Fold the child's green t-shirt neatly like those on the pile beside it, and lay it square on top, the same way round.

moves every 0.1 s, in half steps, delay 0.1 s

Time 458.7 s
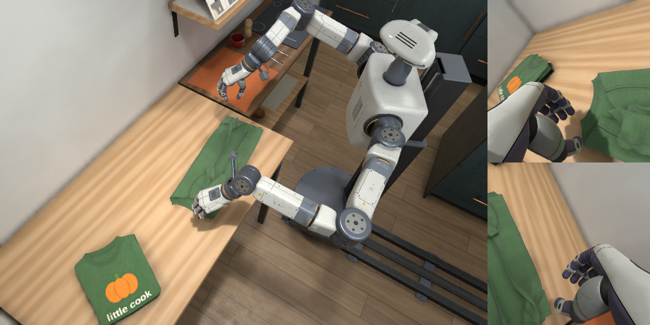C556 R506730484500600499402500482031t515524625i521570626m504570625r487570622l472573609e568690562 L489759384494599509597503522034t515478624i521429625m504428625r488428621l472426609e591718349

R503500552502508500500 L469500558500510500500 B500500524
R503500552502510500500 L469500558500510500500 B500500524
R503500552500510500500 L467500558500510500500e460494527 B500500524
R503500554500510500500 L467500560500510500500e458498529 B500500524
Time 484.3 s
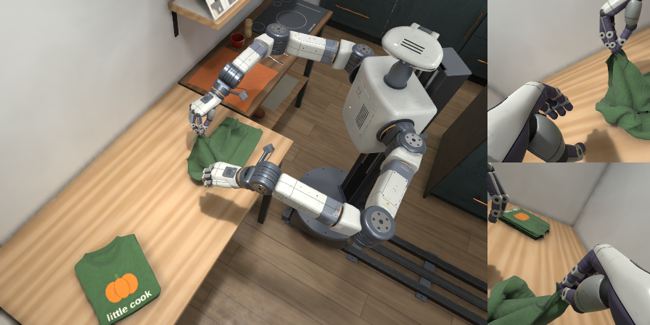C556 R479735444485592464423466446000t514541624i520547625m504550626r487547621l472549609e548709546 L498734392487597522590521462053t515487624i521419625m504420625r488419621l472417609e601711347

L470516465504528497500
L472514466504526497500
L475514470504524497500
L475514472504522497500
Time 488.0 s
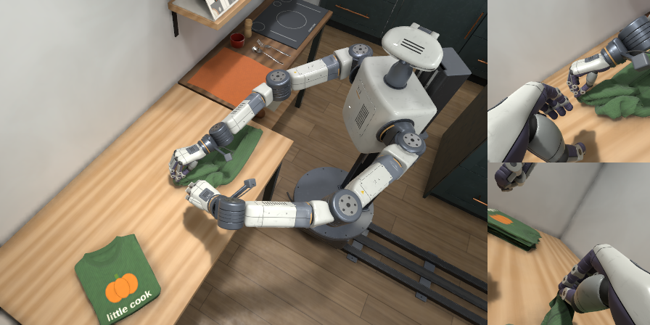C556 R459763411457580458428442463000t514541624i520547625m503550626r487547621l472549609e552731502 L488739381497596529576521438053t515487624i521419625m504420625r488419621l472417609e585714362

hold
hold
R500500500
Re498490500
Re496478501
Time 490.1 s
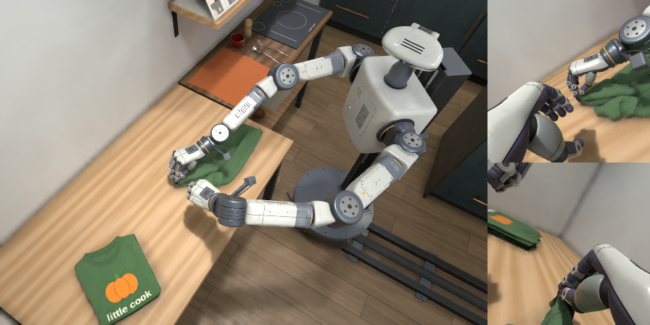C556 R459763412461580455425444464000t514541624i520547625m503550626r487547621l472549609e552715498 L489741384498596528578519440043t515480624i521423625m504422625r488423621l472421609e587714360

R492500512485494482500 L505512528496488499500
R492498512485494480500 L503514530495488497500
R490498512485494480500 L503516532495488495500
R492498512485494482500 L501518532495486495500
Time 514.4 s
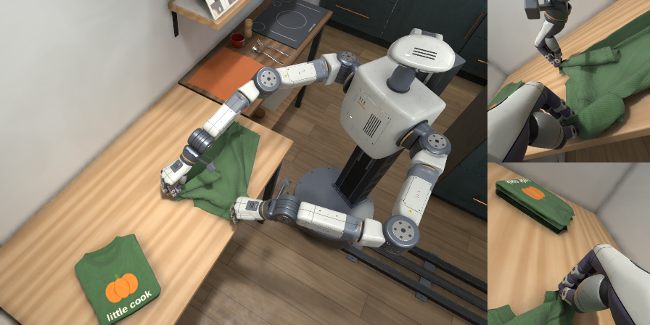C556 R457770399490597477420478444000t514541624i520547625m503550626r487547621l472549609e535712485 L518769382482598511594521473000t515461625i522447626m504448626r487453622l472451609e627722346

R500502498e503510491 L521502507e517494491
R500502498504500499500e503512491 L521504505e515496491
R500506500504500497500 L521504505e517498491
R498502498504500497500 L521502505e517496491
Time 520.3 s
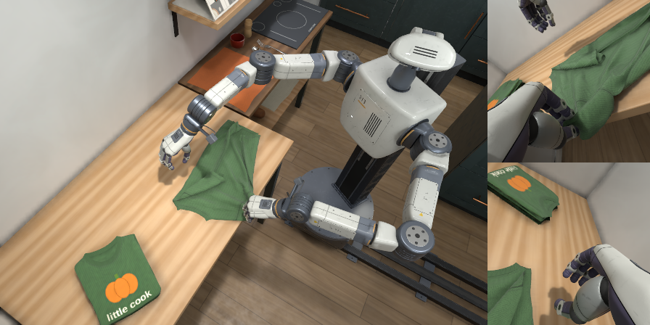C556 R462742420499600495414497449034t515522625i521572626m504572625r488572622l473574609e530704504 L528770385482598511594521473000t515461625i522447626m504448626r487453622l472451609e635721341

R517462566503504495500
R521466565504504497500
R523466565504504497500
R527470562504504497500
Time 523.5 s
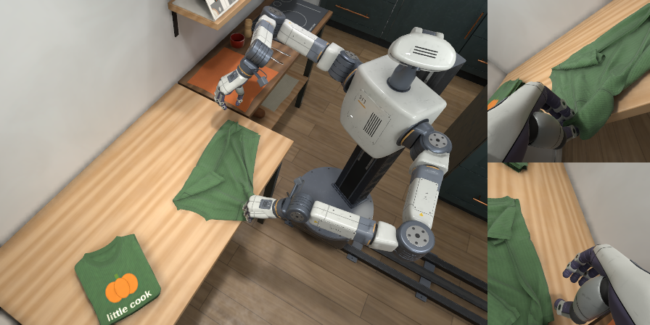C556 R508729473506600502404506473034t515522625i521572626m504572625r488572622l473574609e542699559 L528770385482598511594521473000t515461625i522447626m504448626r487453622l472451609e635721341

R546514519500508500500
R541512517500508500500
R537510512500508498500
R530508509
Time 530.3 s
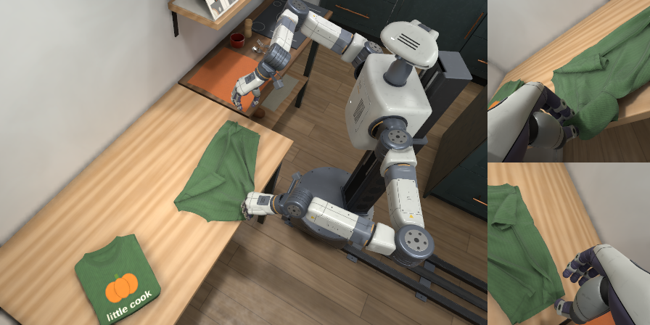C556 R520732476507600502402507480034t515522625i521572626m504572625r488572622l473574609e564691560 L526764385486599509595516472000t515461625i522447626m504448626r487453622l472451609e630715335

L480480512496502490500
L476480514496502488500
L472482517494502487500
L469482519493502485500
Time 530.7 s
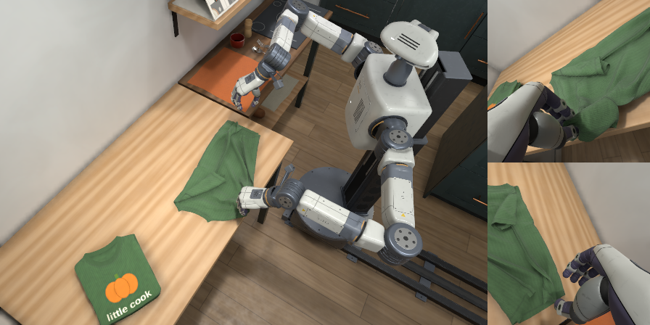C556 R520732476507600502402507480034t515522625i521572626m504572625r488572622l473574609e564691560 L522760388495600505595506471000t515461625i522447626m504448626r487453622l472451609e619715337

L467484520493502483500
L465488520493502481500
L461488521493504481500
L459492523491504481500
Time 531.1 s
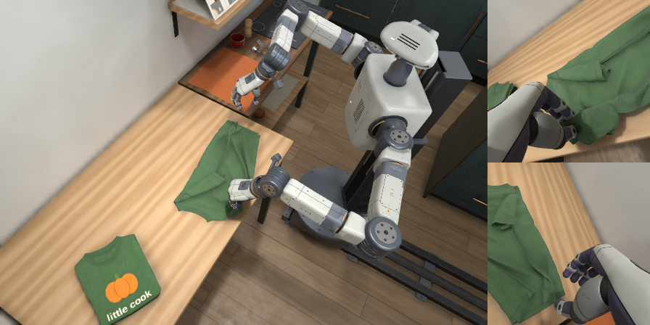C556 R520732476507600502402507480034t515522625i521572626m504572625r488572622l473574609e564691560 L515757392508600500595492469000t515461625i522447626m504448626r487453622l472451609e605715342

L460494525491502481500
L460498525490502479500
L460502525492502479500e431486546
L460504525493504481500e429486550
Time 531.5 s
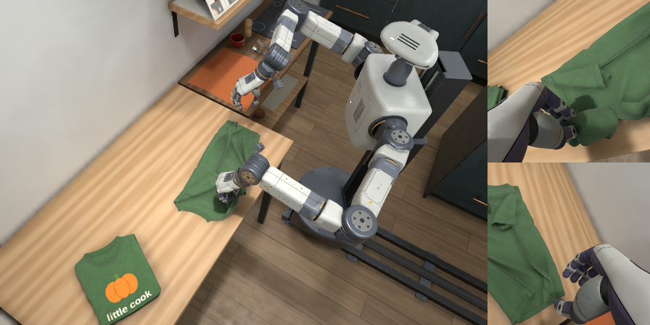C556 R520732476507600502402507480034t515522625i521572626m504572625r488572622l473574609e564691560 L507756397523597494592477468000t515461625i522447626m504448626r487453622l472451609e589713351

L461508523491504481500e438488551
L465510522491502483500
L467512520493502483500
L469514519493502485500
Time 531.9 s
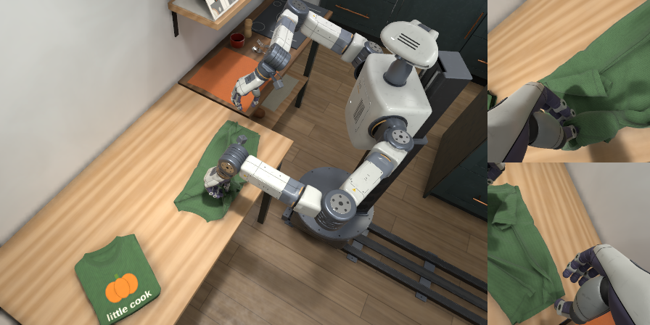C556 R520732476507600502402507480034t515522625i521572626m504572625r488572622l473574609e564691560 L500758401535593488587463468000t515461625i522447626m504448626r487453622l472451609e577711362

L470518517493502485500
L474520514494502487500
L478518514494502489500
L482518511497502492500
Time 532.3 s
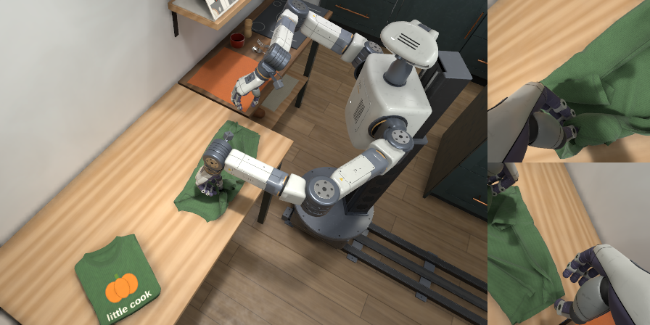C556 R520732476507600502402507480034t515522625i521572626m504572625r488572622l473574609e564691560 L495761404544588484583453469000t515461625i522447626m504448626r487453622l472451609e569712372

L483518509497502492500
L487518506497500494500
L489516508497500494500
L493516505
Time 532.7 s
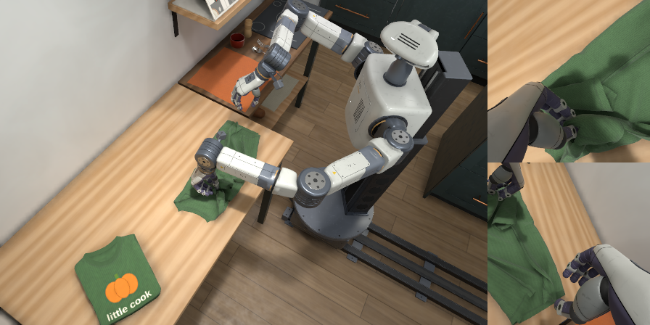C556 R520732476507600502402507480034t515522625i521572626m504572625r488572622l473574609e564691560 L492765406548586482580449469000t515461625i522447626m504448626r487453622l472451609e565713378

L495516505497502496500
L494514503
L494512503
hold
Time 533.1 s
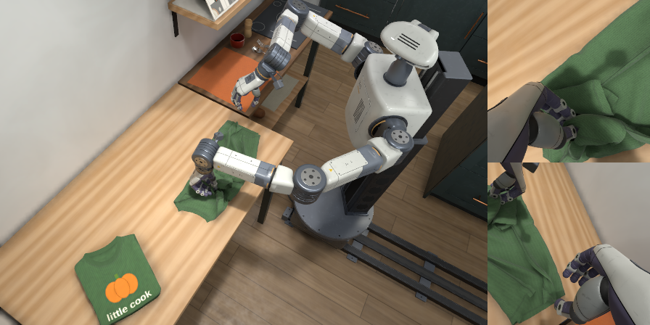C556 R520732476507600502402507480034t515522625i521572626m504572625r488572622l473574609e564691560 L491768406549585480579447469000t515461625i522447626m504448626r487453622l472451609e563714381

L500502500
hold
hold
hold
R504512499500498500500t500497500i500503500m500503500r500503500l500503500
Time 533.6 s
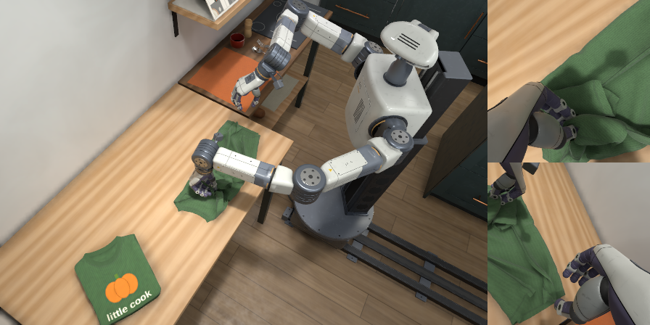C556 R520732476507600502402507480034t515522625i521572626m504572625r488572622l473574609e564691560 L491768406549585480579447469000t515461625i522447626m504448626r487453622l472451609e563714381

R510522500500496502500t500495500i500505500m500505500r500505500l500505500
R516532501498496502500i500504500
R516536501498494502500
R518542501498494502500
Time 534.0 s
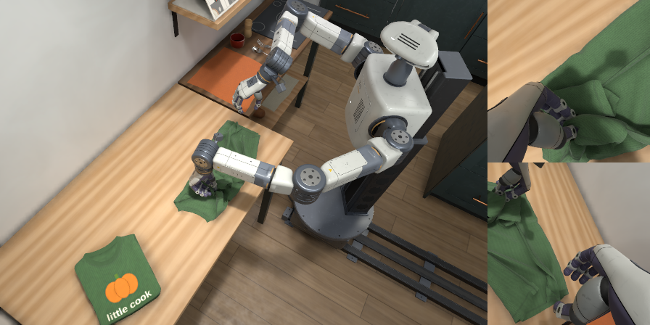C556 R523738476505600501403505477043t515518625i521576626m504576625r488577622l473579609e564694563 L491768406549585480579447469000t515461625i522447626m504448626r487453622l472451609e563714381

R520546499500492502500
R520550499498492502500
R518552499498492502500
R518556501498492502500
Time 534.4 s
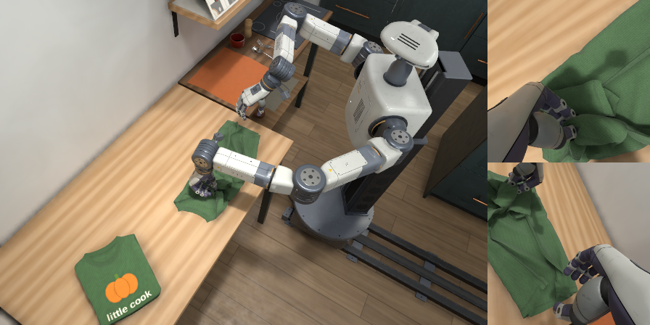C556 R527748476503600501404503472043t515518625i521576626m504576625r488577622l473579609e563699565 L491768406549585480579447469000t515461625i522447626m504448626r487453622l472451609e563714381

R518556499498492502500 L500500500500500498500
R516558497499492504500
R512556498499492504500
R508554499500492502500
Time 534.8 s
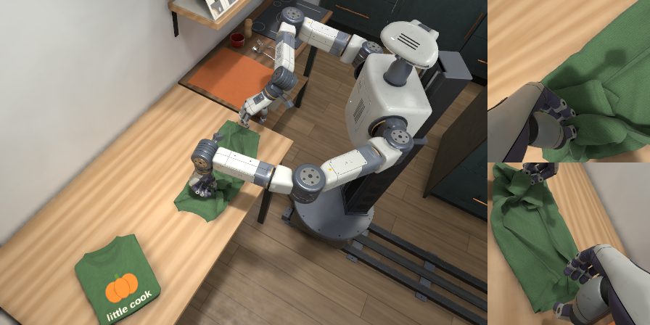C556 R530760475501600500406501466043t515518625i521576626m504577625r488577622l473579609e563706567 L491768406550585480579447469000t515461625i522447626m504448626r487453622l472451609e563714382

R506550499498492502500
R506548497498494502500
R504542497498494502500
R504536497500494502500
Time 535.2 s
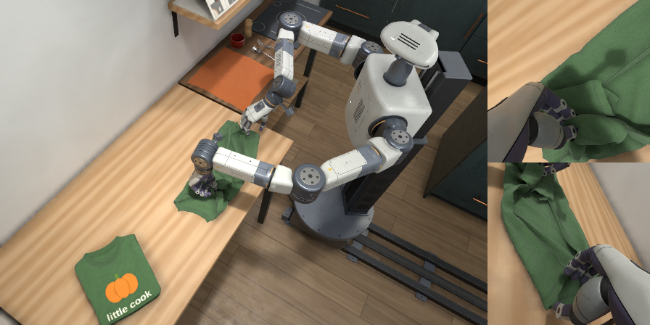C556 R531769475500600499407499462043t515518625i521576626m504577625r488577622l473579609e563710568 L491768406550585480579447469000t515461625i522447626m504448626r487453622l472451609e563714382

R502530500500496502500
R502518500
R500506500
hold
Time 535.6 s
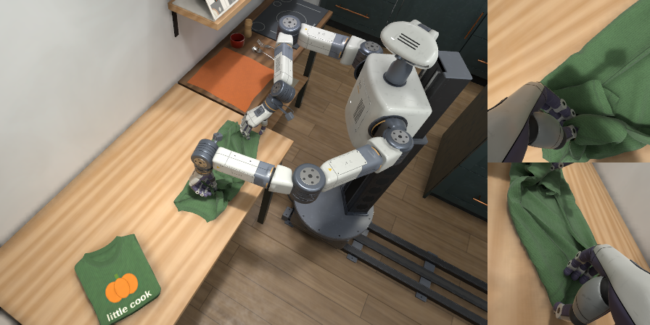C556 R531774475499600500408499460043t515518625i521576626m504577625r488577622l473579609e563714568 L491768406550585480579447469000t515461625i522447626m504448626r487453622l472451609e563714382

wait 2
R500504500
R500510500
R500512500
R500512500
R500510500
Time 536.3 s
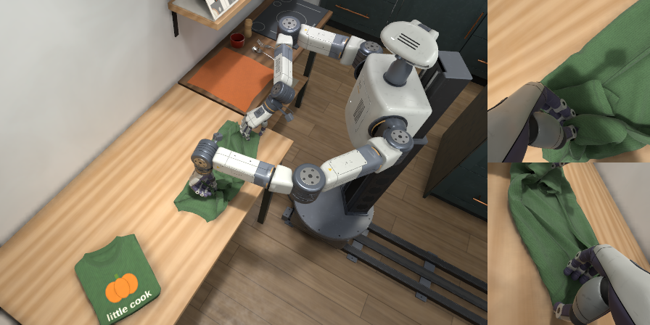C556 R531775475499600500408499460043t515518625i521576626m504576625r488577622l473579609e563715567 L491768406550585480579447469000t515461625i522447626m504448626r487453622l472451609e563714382

R500510500
hold
hold
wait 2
Rm499500501
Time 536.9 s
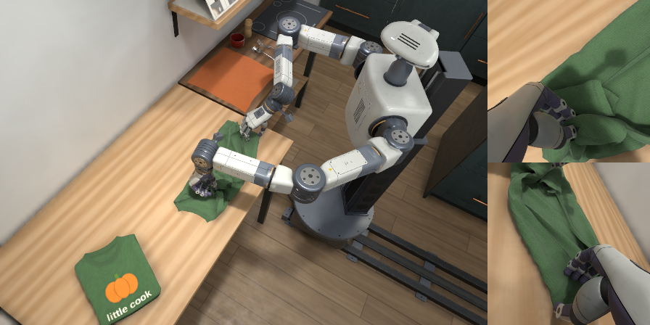C556 R531776475498600499408498460043t515517625i521576625m504576625r488577622l473579609e563715567 L491768406550585480579447469000t515461625i522447626m504448626r487453622l472451609e563714382

hold
R500508500
Ri500501500m500501501
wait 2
Rt500506500i500496500m500495500r500495500l500494500
hold
Ri500495500m500495500r500495500l500494500
R502508502t500505500i500495500m500495500r500495500l500494500
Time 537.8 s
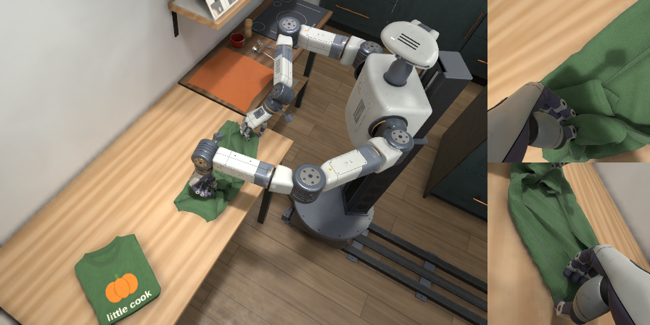C556 R531776474497600499408497460034t515522625i521573625m504572625r488572622l472573609e563716567 L491768406550585480579447469000t515461625i522447626m504448626r487453622l472451609e563714382

Rt500505500i500495500m500495500r500495500
Rt500505500i500495500m500495500r500495500l500495500
Rt500505500i500495500m500495500r500495500l500495500
Rt500505500i500495500m500495500r500495500l500495500
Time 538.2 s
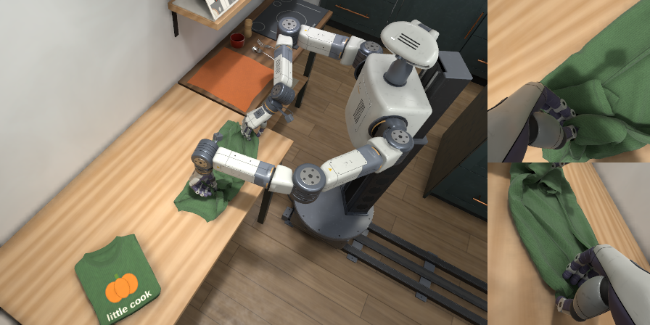C556 R531776474498600499408497460025t515527625i521568625m504567625r488567622l472567609e563716567 L491768406550585480579447469000t515461625i522447626m504448626r487453622l472451609e563714382

Rt500505499i500495500m500495500r500495500l500495500
Rt500506499i500495500m500495500r500494500l500495500
Rt500505500i500495500m500495500r500494500l500496500
R502508502i500495500m500495500r500494500l500496500
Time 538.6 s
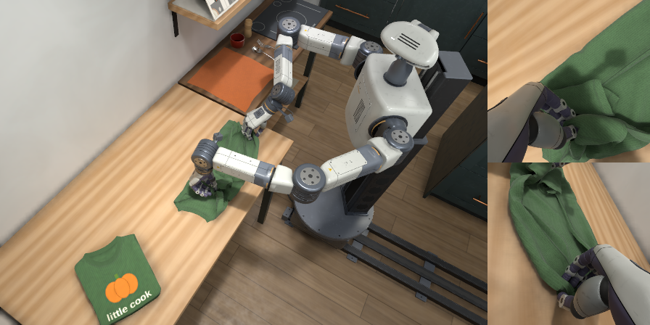C556 R531776474498600499408497460014t515533624i521563625m504562625r488560622l472561609e563715567 L491768406550585480579447469000t515461625i522447626m504448626r487453622l472451609e563714382

Rt500504500i500495500m500495500r500494500l500496500
Rt500505500i500494500m500495500r500494500l500495500
R502508502t500506500i500494500m500495500r500494500l501495500
Rt500506500i500493500m500495500r500494500l501495500
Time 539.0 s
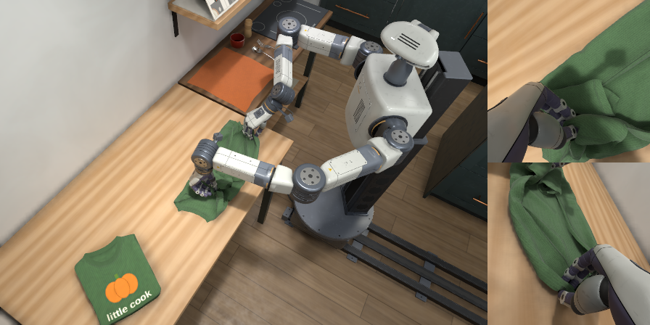C556 R531776474498600499408497460006t515536625i521558626m504557626r488551622l472555609e563715567 L491768406550585480579447469000t515461625i522447626m504448626r487453622l472451609e563714382

Rt500509499i500498499m500494500l500495500
R502508502t500505498m501493499l500496500
Rt501510497i500492498m501497498
Rt502521493i499485496m501494497
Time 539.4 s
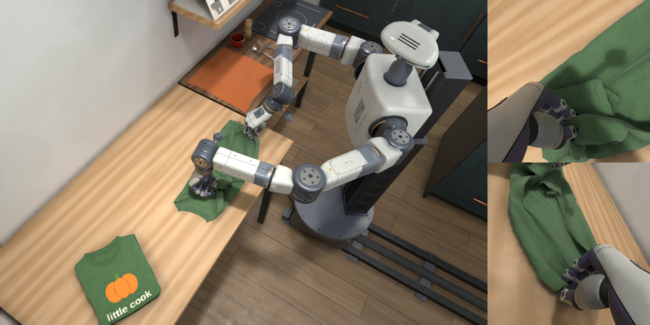C556 R531776474498600499408498460004t515537626i521558626m504555627r488548622l472550609e563715567 L491768406550585480579447469000t515461625i522447626m504448626r487453622l472451609e563714382

Rt503531487i499480493m500492496
Rt504535483i498479491m500490495
R502508502t504535483r500499499
hold
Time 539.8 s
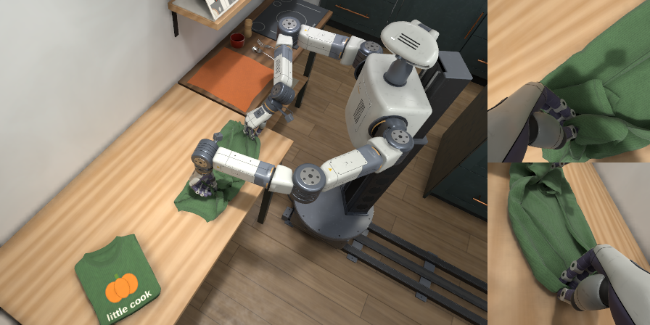C556 R531776475498600499408498460002t516537626i525554626m503555626r487548622l472549609e563715567 L491768406550585480579447469000t515461625i522447626m504448626r487453622l472451609e563714382

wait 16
R502504502500498500500 L498498500
R505500503 L498494498
R505494503498500502500i494481492 L496490499
R505488503 L496488499
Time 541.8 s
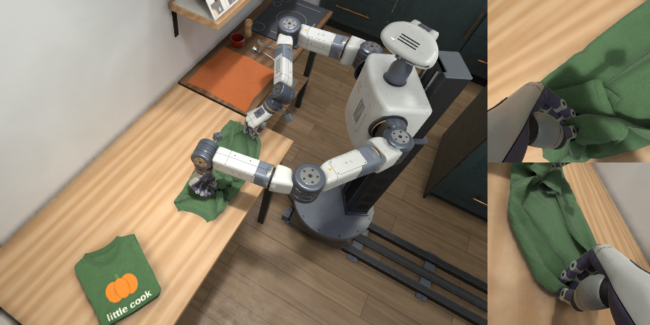C556 R531775475498600499409497460002t516537626i525554626m503555626r487548622l472549609e563715568 L491767406550585480579447469000t515461625i522447626m504448626r487453622l472451609e563714382

R505484505499500504500 L496488499
R505484505499500504500 L498490498
R507486507497500505500t503536483 L498492498
R507486507 L496494499
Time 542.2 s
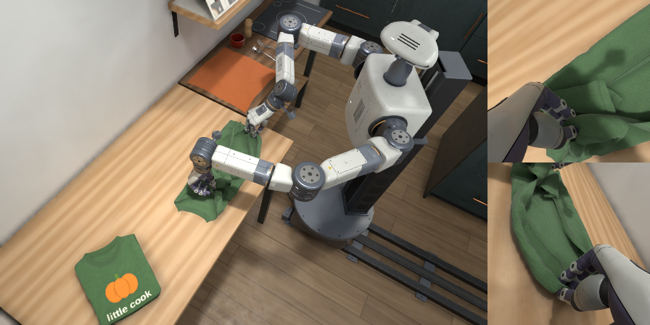C556 R532773476495600498409495460002t516537626i525554627m503555626r487548622l472549609e564714569 L490765406550585480579447469000t515461625i522447626m504448626r487453622l472451609e563713383

R510490509499498504500 L496496499
R510492509499498504500 L494500499
R512498510499500504500 L494504499
R512500510497500505500 L494508501
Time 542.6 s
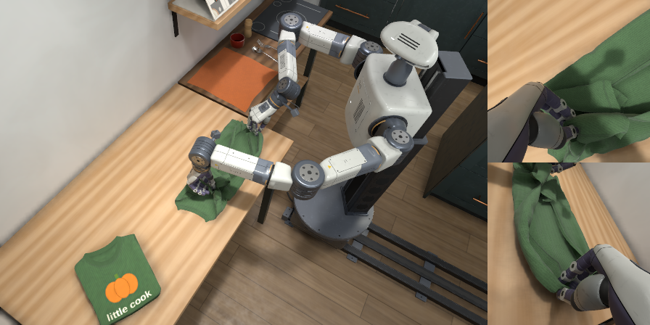C556 R534771477492600496409491459002t517537626i525554627m503555626r487548622l472549609e565714572 L489764406550585480579447469000t515461625i522447626m504448626r487453622l472451609e562713384

R514504510 L496510501500500502500
R512504510499500504500 L496510501
R510506509 L498510500
R509506507498500502500 L498508500
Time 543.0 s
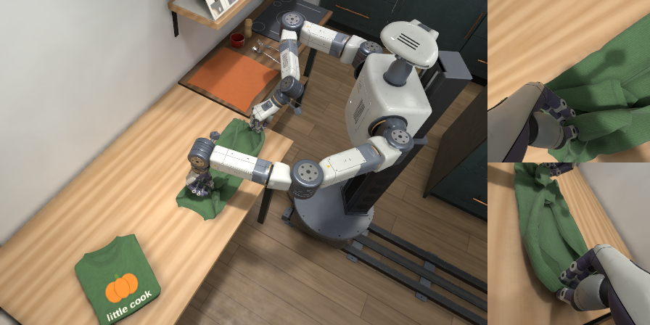C556 R536771479489599495409487460002t517537626i525554627m503555626r487548622l472549609e567715575 L488766406549585481579447469000t515461625i522447626m504448626r487453622l472451609e562714385

L498504500
hold
hold
hold
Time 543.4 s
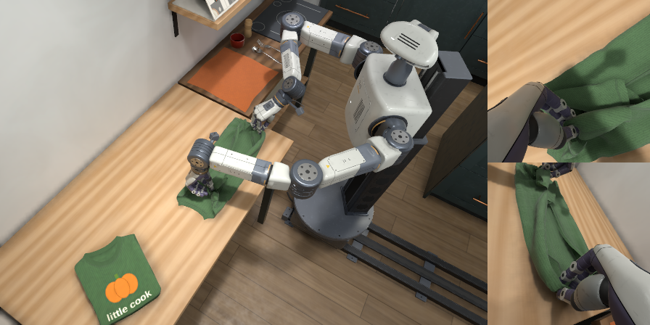C556 R537772480488599494409487460002t517537626i525554627m503555626r487548622l472549609e567716576 L488767406549585481579447469000t515461625i522447626m504448626r487453622l472451609e561714385

hold
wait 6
R502502500 L500502500
L502504500
R504506499 L504506497
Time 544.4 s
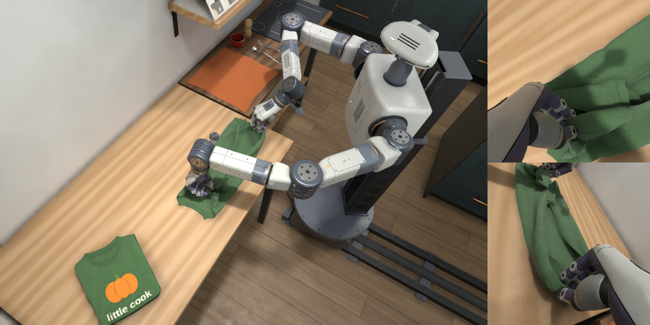C556 R537772480488599494409487460002t517537626i525554627m503555626r487548622l472549609e567716576 L488767406549585481579447469000t515461625i522447626m504448626r487453622l472451609e561714385

R506506499 L504508497
R508506497500500502500 L504508497
R508506497 L506508499502500498500
R506506497 L506506499
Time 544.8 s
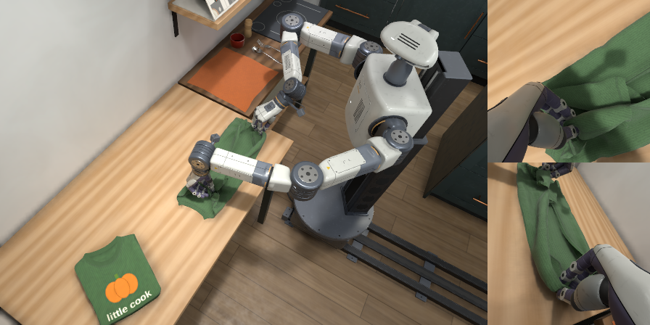C556 R539773479487599494410486460002t517537626i525554627m503555626r487548622l472549609e567717575 L489769405549585481579447469000t515461625i522447626m504448626r487453622l472451609e562715384

R506506499 L506506499
R506506499 L504506497
L504506497
R502502500
